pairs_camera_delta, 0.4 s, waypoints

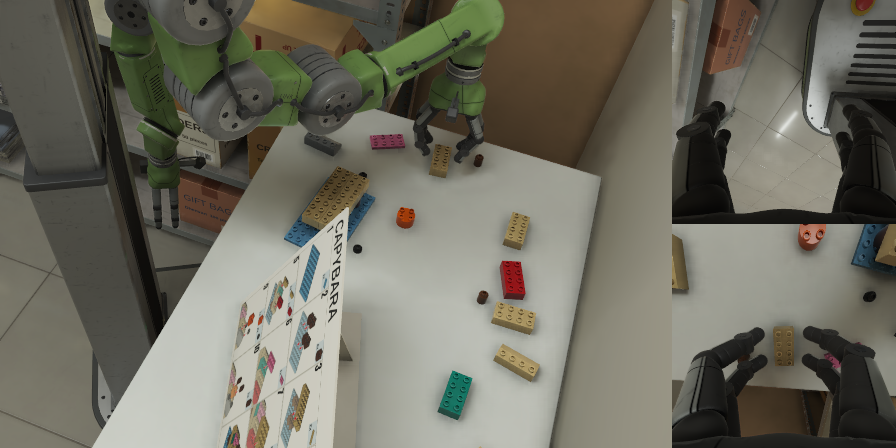R 194 -139 1326, -10 71 70, -97 -23 10, 42, tips 18 -29 146, 18 29 147, -18 30 146, -18 -29 147. L -393 -65 1706, -16 51 84, 17 86 -49, 126, tips 18 74 147, 18 -74 147, -18 -74 147, -18 74 147. Base. Camera 1815, 6 -61 -79

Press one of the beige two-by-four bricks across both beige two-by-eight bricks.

R: position x=-2 y=+20 z=+26 rotation rx=+0.1 ry=+0.0 rz=+0.0 grip=-1 thumb thumb_x=+0 thumb_y=+0 thumb_z=+0 index index_x=+0 index_y=+0 index_z=+0 middle middle_x=+0 middle_y=+0 middle_z=+0 ring ring_x=+0 ring_y=+0 ring_z=+0 | L: position x=+0 y=+0 z=+0 rotation rx=+0.0 ry=+0.1 rz=-0.1 | base forward=+0 left=+0 turn_left=+0.0
